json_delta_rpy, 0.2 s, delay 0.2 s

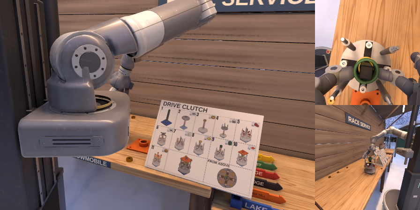R 70 547 207, -36 17 -92, 40 92 1, 38, tips 0 -34 158, 30 94 176, 0 27 160, -30 98 175. Base. Camera 172 -490 496, 12 96 -27, 99 -11 5

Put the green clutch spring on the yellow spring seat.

{"arm": {"position": {"x": 0.0, "y": 0.3, "z": -7.7}, "grip": 0.15}}
